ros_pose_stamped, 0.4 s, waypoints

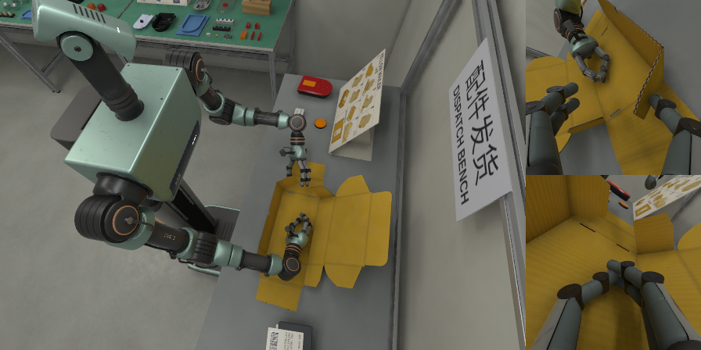R 475 26 20, 8 94 -34, 85 12 52, 0, tips 0 -1 142, 12 0 146, -12 4 147. L 430 155 88, 12 -81 -57, -60 40 -69, 94, tips 0 57 145, 12 -54 146, -12 -54 146. Base. Camera 485 -343 1076, -18 44 -88, 97 22 -9
right_pose: {position: {x: 0.4751, y: 0.0260, z: 0.0200}, orientation: {x: -0.419, y: -0.704, z: -0.516, w: 0.250}}
right_gripper: {position: 0.0000}
right_thumb: {thumb_x: 0.0000, thumb_y: -0.0011, thumb_z: 0.1425}
right_index: {index_x: 0.0115, index_y: -0.0002, index_z: 0.1456}
right_middle: {middle_x: -0.0115, middle_y: 0.0037, middle_z: 0.1467}
left_pose: {position: {x: 0.4297, y: 0.1553, z: 0.0883}, orientation: {x: 0.309, y: -0.831, z: 0.452, w: 0.093}}
left_gripper: {position: 0.0938}
left_thumb: {thumb_x: 0.0000, thumb_y: 0.0569, thumb_z: 0.1452}
left_index: {index_x: 0.0115, index_y: -0.0538, index_z: 0.1462}
left_middle: {middle_x: -0.0115, middle_y: -0.0542, middle_z: 0.1464}
base: {forward: 0.0000, left: 0.0000, turn_left: 0.000}

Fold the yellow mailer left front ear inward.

right_pose: {position: {x: 0.4701, y: 0.0260, z: 0.0068}, orientation: {x: -0.429, y: -0.703, z: -0.507, w: 0.254}}
right_thumb: {thumb_x: 0.0000, thumb_y: 0.0135, thumb_z: 0.1336}
right_index: {index_x: 0.0115, index_y: -0.0151, index_z: 0.1379}
right_middle: {middle_x: -0.0115, middle_y: -0.0148, middle_z: 0.1380}
left_pose: {position: {x: 0.4288, y: 0.0820, z: 0.0845}, orientation: {x: 0.199, y: -0.869, z: 0.423, w: 0.162}}
left_gripper: {position: 0.0911}
left_thumb: {thumb_x: 0.0000, thumb_y: 0.0539, thumb_z: 0.1452}
left_index: {index_x: 0.0115, index_y: -0.0537, index_z: 0.1462}
left_middle: {middle_x: -0.0115, middle_y: -0.0535, middle_z: 0.1462}
base: {forward: -0.0001, left: 0.0000, turn_left: 0.000}
